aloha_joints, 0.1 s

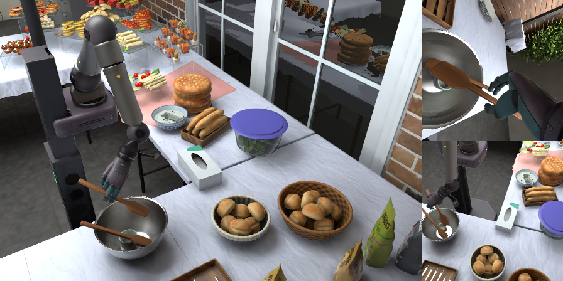R joints 84 44 2 109 -76 47 100, -23 -439 224, -38 29 -88, -62 -79 0, 27, tips 15 25 124, 24 68 126, 6 67 125, -10 43 56, -22 42 50. Torso joints 796. Camera -225 -1435 1128, 43 70 -58, 85 -52 0
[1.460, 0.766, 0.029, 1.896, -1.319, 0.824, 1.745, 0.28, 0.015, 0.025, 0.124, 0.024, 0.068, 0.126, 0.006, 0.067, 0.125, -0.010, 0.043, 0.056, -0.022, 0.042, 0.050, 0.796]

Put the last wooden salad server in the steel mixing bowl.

[1.451, 0.798, 0.023, 1.885, -1.325, 0.822, 1.774, 0.13, 0.017, 0.047, 0.118, 0.022, 0.055, 0.123, 0.005, 0.057, 0.122, -0.010, 0.042, 0.056, -0.022, 0.042, 0.050, 0.796]
